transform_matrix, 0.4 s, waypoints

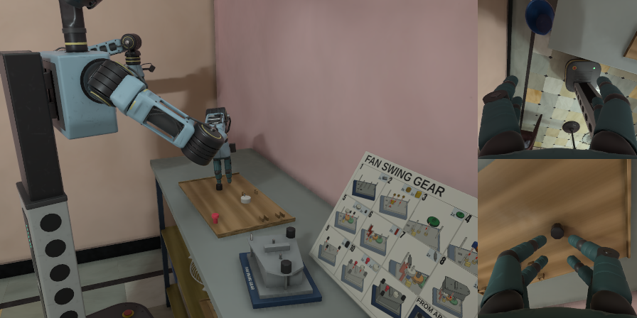R 464 -137 55, 7 -6 -100, 58 81 0, 30, tips 18 -23 131, 19 23 131, -19 24 131, -19 -23 131. L 342 335 297, 0 0 -100, 0 -100 0, 112, tips 19 66 131, 19 -66 131, -19 -66 131, -19 66 131. Base. Camera -240 -1246 555, 54 78 -31, 82 -57 -1
right matrix: -0.808 0.584 0.074 0.464 0.581 0.812 -0.056 -0.137 -0.093 -0.003 -0.996 0.055; gripper: 0.030; thumb: 0.018 -0.023 0.131; index: 0.019 0.023 0.131; middle: -0.019 0.024 0.131; ring: -0.019 -0.023 0.131
left matrix: 1.000 0.000 -0.002 0.342 0.000 -1.000 -0.002 0.335 -0.002 0.002 -1.000 0.297; gripper: 0.112; thumb: 0.019 0.066 0.131; index: 0.019 -0.066 0.131; middle: -0.019 -0.066 0.131; ring: -0.019 0.066 0.131
base: 0.000 0.000 0.000

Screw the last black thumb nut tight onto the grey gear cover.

right matrix: -0.809 0.584 0.073 0.463 0.581 0.812 -0.057 -0.136 -0.093 -0.003 -0.996 0.031; gripper: 0.031; middle: -0.019 0.023 0.131; ring: -0.019 -0.023 0.130
left matrix: 1.000 0.000 -0.002 0.342 0.000 -1.000 -0.001 0.335 -0.002 0.001 -1.000 0.297
